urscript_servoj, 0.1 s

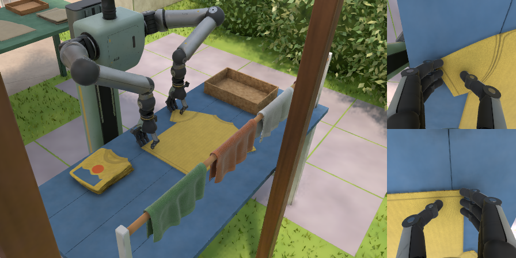R joints 109 32 -126 121 -60 2 -7, 427 -165 811, -1 0 -100, -100 -1 1, 33, tips 0 -26 145, 23 25 147, 0 25 147, -23 25 147. L joints 105 31 -123 133 -63 -6 8, 347 142 806, -2 0 -100, 100 1 -2, 33, tips 0 26 145, 23 -24 146, 0 -24 146, -23 -24 146. Torso joints 666. Base. Camera 1369 -1086 1908, -47 64 -61, 79 61 3
servoj([1.8998, 0.5642, -2.2074, 2.1104, -1.0480, 0.0274, -0.1158]) # right
rq_move(188) # right
set_thumb([0.000, -0.026, 0.145]) # right
set_index([0.023, 0.025, 0.147]) # right
set_middle([0.000, 0.025, 0.147]) # right
set_ring([-0.023, 0.025, 0.147]) # right
servoj([1.8407, 0.5332, -2.1475, 2.3289, -1.0920, -0.0961, 0.1373]) # left
rq_move(188) # left
set_thumb([0.000, 0.026, 0.145]) # left
set_index([0.023, -0.024, 0.146]) # left
set_middle([0.000, -0.024, 0.146]) # left
set_ring([-0.023, -0.024, 0.146]) # left
set_torso([0.666])
set_base([0.000, 0.000, 0.0000])

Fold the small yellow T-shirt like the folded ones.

servoj([1.8846, 0.5593, -2.2126, 2.0949, -1.0417, 0.0280, -0.1263]) # right
rq_move(187) # right
set_thumb([0.000, -0.027, 0.145]) # right
set_index([0.023, 0.024, 0.146]) # right
set_middle([0.000, 0.024, 0.146]) # right
set_ring([-0.023, 0.024, 0.146]) # right
servoj([1.8347, 0.5232, -2.1707, 2.3123, -1.0689, -0.0989, 0.1237]) # left
rq_move(187) # left
set_thumb([0.000, 0.027, 0.145]) # left
set_index([0.023, -0.025, 0.147]) # left
set_middle([0.000, -0.025, 0.147]) # left
set_ring([-0.023, -0.025, 0.147]) # left
set_torso([0.664])
